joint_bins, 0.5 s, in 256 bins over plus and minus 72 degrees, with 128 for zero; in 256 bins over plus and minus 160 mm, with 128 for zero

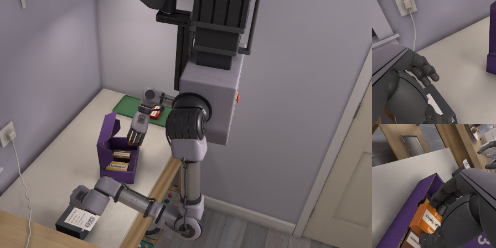R joints -14 15 119 52 -89 -96, 332 -217 126, 30 5 -95, -19 98 -1, 37, tips 14 20 124, 23 72 126, 5 72 125, -13 68 122, -32 66 109. L joints -15 15 120 45 -65 -10, 388 204 167, -3 -39 -92, -93 35 -12, 56, tips 15 -11 125, 24 -82 126, 5 -82 125, -14 -83 122, -35 -82 110. Torso joints 679. Base. Camera -92 1099 1380, 12 -76 -64, -98 -21 7

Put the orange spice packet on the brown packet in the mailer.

142 120 112 122 125 122 60 128 128 128 128 128 128 128 128 128 128 128 128 128 128 128 128 128 128 128 128 128 150 128 128 128 128 128 128 128 128 128 128 128 128 128 128 128 128 128 128 128
